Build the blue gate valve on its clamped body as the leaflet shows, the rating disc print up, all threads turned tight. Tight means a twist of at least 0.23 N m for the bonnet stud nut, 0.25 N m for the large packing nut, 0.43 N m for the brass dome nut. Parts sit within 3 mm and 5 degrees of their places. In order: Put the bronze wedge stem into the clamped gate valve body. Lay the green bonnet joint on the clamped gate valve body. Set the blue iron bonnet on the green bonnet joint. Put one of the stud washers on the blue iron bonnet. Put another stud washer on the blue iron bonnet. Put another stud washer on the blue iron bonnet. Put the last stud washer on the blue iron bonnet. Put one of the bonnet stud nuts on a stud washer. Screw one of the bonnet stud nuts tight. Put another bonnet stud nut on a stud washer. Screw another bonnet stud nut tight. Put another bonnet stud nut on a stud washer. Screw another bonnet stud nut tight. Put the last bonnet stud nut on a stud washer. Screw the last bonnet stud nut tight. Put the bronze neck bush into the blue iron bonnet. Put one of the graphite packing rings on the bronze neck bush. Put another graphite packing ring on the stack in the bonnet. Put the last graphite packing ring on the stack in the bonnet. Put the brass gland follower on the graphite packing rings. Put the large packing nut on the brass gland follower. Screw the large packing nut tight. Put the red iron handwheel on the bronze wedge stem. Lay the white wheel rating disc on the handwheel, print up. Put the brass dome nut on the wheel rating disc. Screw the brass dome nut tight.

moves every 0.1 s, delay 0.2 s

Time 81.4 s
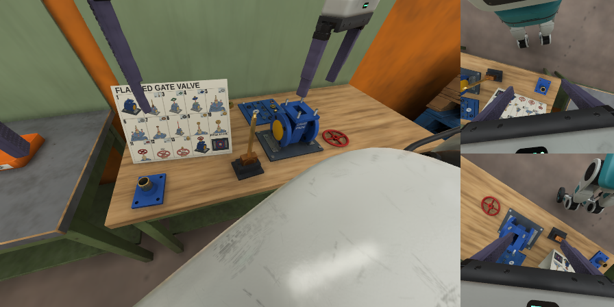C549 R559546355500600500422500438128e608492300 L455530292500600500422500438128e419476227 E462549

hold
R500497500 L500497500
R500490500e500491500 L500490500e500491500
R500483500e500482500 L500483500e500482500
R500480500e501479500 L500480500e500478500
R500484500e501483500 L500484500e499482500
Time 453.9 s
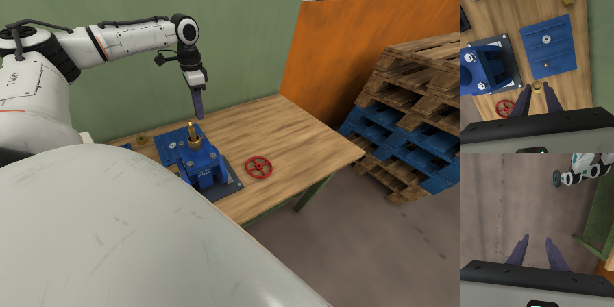C549 R665550199500600500455500589046e601489159 L471585379500600501460499592032e411522332 E540549

L512458468e502486498
L505458466
L500458466
L498458466
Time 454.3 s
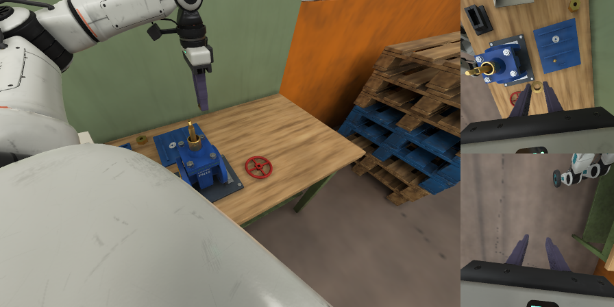C549 R665550199500600500455500589046e601489159 L477566366500600501461499592032e412516331 E540549

L498458465
L498458465
L498458465e500476491
L497460465e497467484
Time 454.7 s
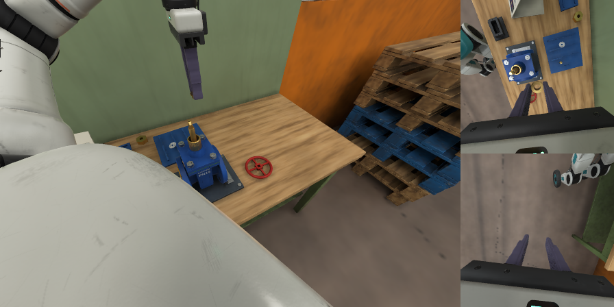C549 R665550199500600500455500589046e601489159 L477548351500600501460499592032e411512330 E540549

L496468465500500500500e494471482
L496480467e493481485
L497500480e495498495
L500515493e497510503
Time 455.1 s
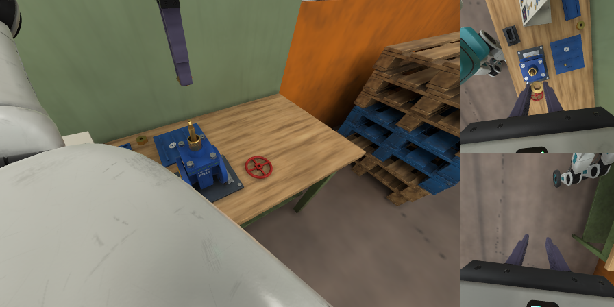C549 R665550199500600500455500589046e601489159 L475534337500600502461499592032e410501324 E540549

L501514500e499510505
L500505501
hold
hold
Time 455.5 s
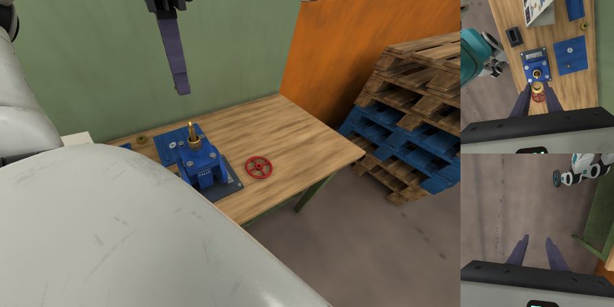C549 R665550199500600500455500589046e601489159 L475536332500600501461499592032e408503323 E540549

hold
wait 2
L500509500
L499520500
L499529500
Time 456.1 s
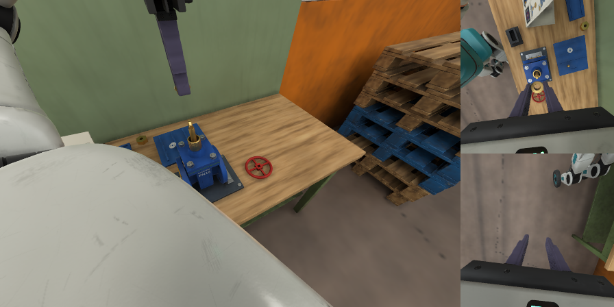C549 R665550199500600500455500589046e601489159 L475537332500600501461499592032e408503323 E540549

L499532500499500500500
L499530500
L500526500
L500525500
